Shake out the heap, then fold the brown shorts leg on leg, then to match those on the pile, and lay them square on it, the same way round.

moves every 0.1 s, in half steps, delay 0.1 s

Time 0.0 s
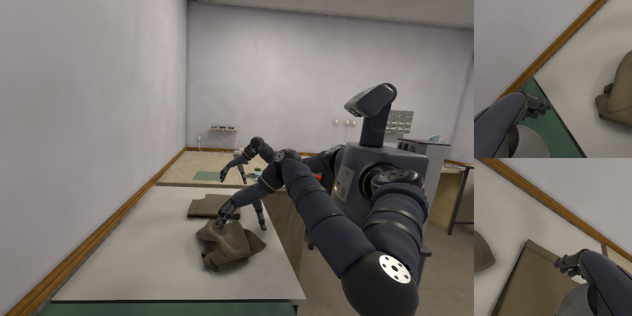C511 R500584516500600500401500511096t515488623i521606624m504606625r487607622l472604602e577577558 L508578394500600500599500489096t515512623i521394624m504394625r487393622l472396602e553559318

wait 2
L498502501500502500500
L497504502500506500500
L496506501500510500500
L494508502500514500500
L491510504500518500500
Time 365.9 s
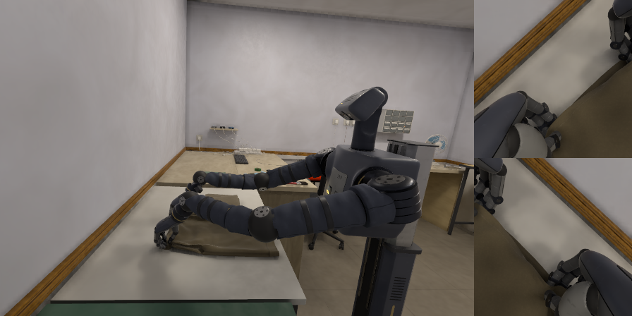C511 R439629492506600495404504472000t518547620i522561625m504558624r488555622l472557610e536584518 L439629446506600507598495483000t518452619i523439625m505441625r487444622l472442609e522573386

Rm500492497 Lm500509496r500501500l500501500
Ri498479492
Rt502522488m500491496r500499500l500499500 Li497520492
R501502504i498478491 L502502499
R501498502r500498500l500498500 L503498498
R503490501i496478491m501492497 L503488498500500500500r500501500l500501500
R506480501t501522488 L503480498501500502500t502479489
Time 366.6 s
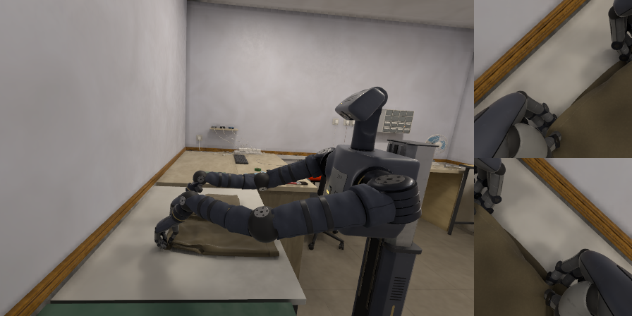C511 R439628492507600495404505472000t518548620i526560626m504555624r487553622l472555610e536583518 L440628446506600507598495483000t518452619i522439625m504441624r487445622l472443609e522572385

R508472502499500503500 L504472499i498521492m500509496
R507470500i494478491r500499500 L507470500499500503500
R508472502499500503500l500499500 L508470502501500504500m501510496
R508472502499500503500i497476491m501493497 L509474499501500504500t502479488i498522491r500501500l500501500
R511474502499500503500i502474490 L511474498t502478488
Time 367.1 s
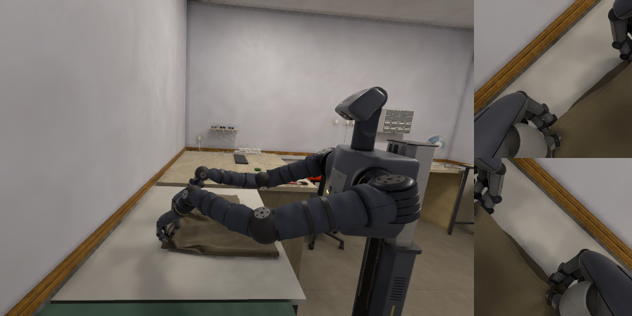C511 R441622492504600494404503472000t516549620i517562626m503554624r488552622l472554610e538584522 L441622446504600508598498483000t517452620i522438626m504441625r487446622l472444609e521571380

R511472502498500504500t503522488m501493497r500499499 L512474499501500502500m500510496
R513472501m500492496l500499500 L513474501501500504500
R513474501499500503500r500499500 L516474502
R516474502499500503500t501523487r500499500 L516474499501500502500i500523491m500510495e498488479
R516474502499500503500m501492496 L516474502502500503500
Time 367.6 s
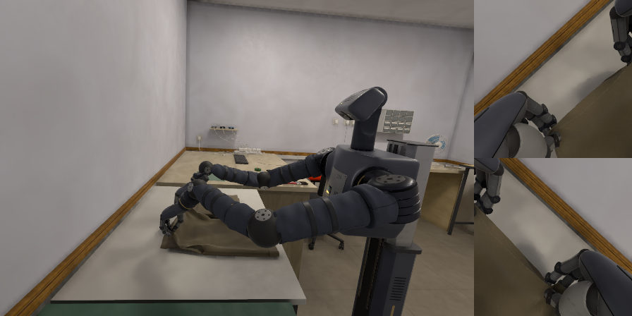C511 R444614492501600494404499472000t518549620i527559627m504554624r487551622l472553610e540585527 L445615446501600508599501483000t517452620i520438626m504442625r487447622l472445609e521569375

R516478502499500503500 L516476502
R516482502499500503500r500499500 L514480500499500503500m501511495r500501500l500501500
R510486500 L510486500
R504490499498498501500 L507492500
R503494501
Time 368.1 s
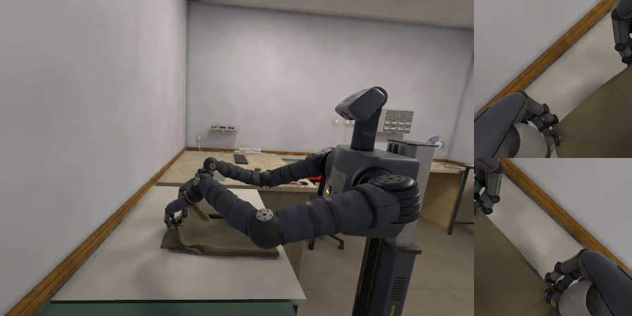C511 R447609492499600493404497472000t518550620i527560627m504554625r487550622l472552610e542585529 L448609446498600509598504483000t517452620i523439626m504442625r487448622l472446609e521568372

R501498502500500500500 L502498499t502477487
hold
Li497523491
hold
R502496499 L503498501
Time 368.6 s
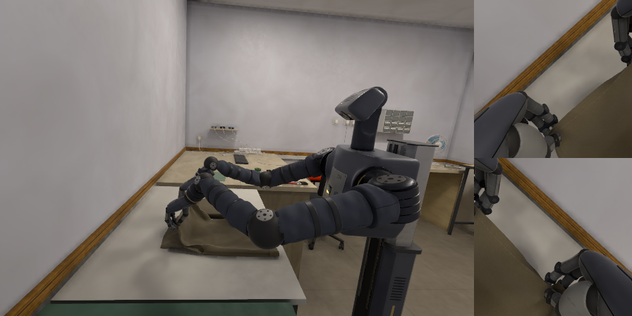C511 R447609492499600493404497472000t518550620i527560627m504554625r487550622l472552610e542585530 L449609446498600509598503483000t516452620i519438626m504443625r487448622l472446609e521568372

R504492499l500499500 L504494499501500502500i500524490
R508488502499500503500 L507488500
R511482502 L512482499499500503500
R517476503498500504500 L517476500501500504500
R523470501499500506500 L522472500501500504500
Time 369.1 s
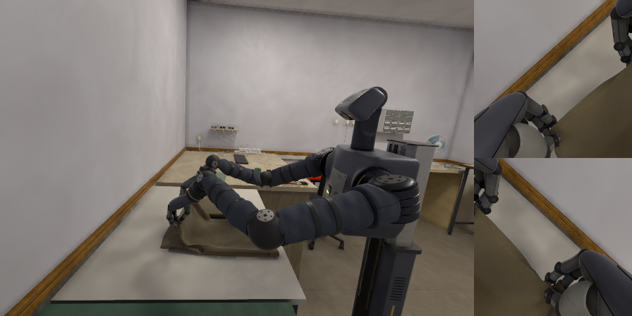C511 R450605493497600492404494472000t518550620i527560627m504554625r487550622l472551610e544585532 L451605446496599509598506483000t516452620i520438626m504443625r487448622l472446609e521567370

R528468503499500506500 L527466501502500506500
R531464503497500507500m500491496 L533462502502500506500
R537464504497500507500 L537464501500500507500
R543468502497500507500 L542468501500500507500e501488477
R546472503497500507500i493476490 L544472501501500509500
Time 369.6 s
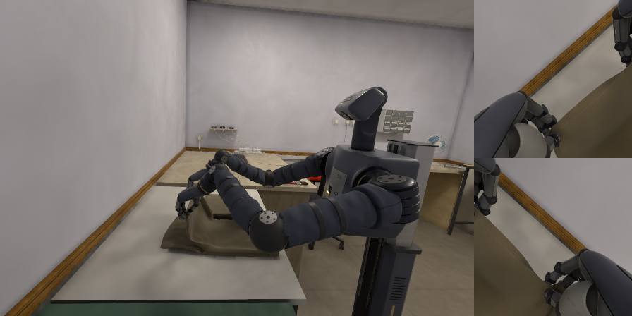C511 R459596493490599490405487473000t518550620i527560627m503554625r487550622l472551610e550587539 L460596447489599510598513483000t516452620i520438626m504443625r487448622l472446609e522565364

R546476503497500507500e532502534 L547476502501500509500
R550478502498500508500 L552480501500500507500
R554480505497500509500i500473489 L553482500500500507500
R555482506496500508500i502472489r500499500 L556484501503500508500r500501500
R557486505497498507500t503523487 L557486502503500508500
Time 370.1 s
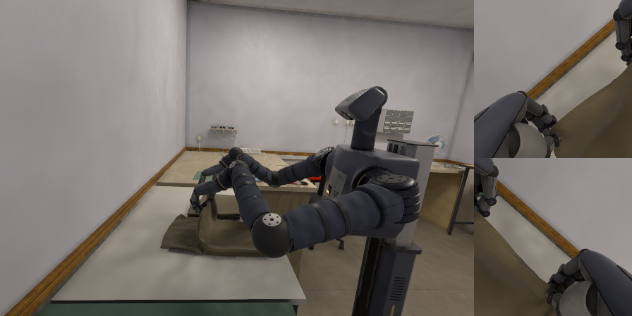C511 R472590494482598488406479473000t517550620i521562627m503553624r487550622l472551610e560588547 L473590448481597512596521483000t516452620i520438626m504443625r487448622l472446609e523566359

R557490505498498508500t502523487 L556490503501500509500
R557494505498500508500 L554496502500500507500e502504496
R555502506497500507500l501499500 L554502502500500507500e502504496
R554508505497500507500 L554508502500500507500e502508496
R554514505497500507500 L556516503500500507500
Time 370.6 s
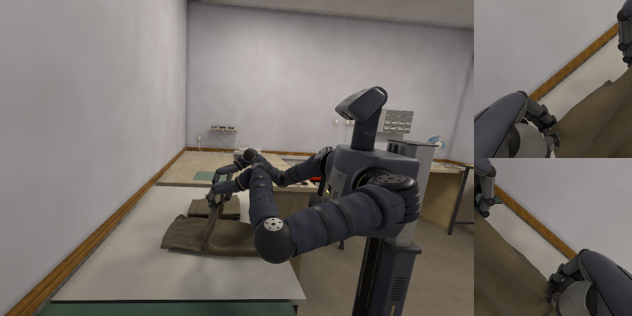C511 R487590495474596486408471473000t517550620i520563627m503553625r487549622l473551610e573590555 L488590449473595513594529484000t516452620i520438626m504443625r488449622l472446609e524567358

R554520505497500507500 L556520503502500506500
R554524505497500507500 L554524502502500506500
R554526505497500507500 L553526503500500507500
R551530504497500507500 L552528501500500507500
R549532505497500507500 L550530502500500507500e504520509
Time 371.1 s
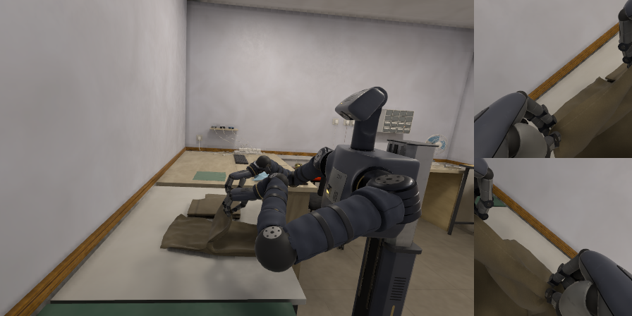C511 R501596495468593483410464474000t517550620i520563627m503553625r487549622l473551610e592590562 L502596449466593514592536484000t516452620i520438626m504443625r488449622l472446609e525574360

R545532506499500506500 L546532503502500506500e504520509
R541532504499500506500 L543532502502500506500
R540534502499500506500 L539534500502500506500
R538536503499500506500 L537536501501500504500
R537540504499500506500 L536540500499500506500
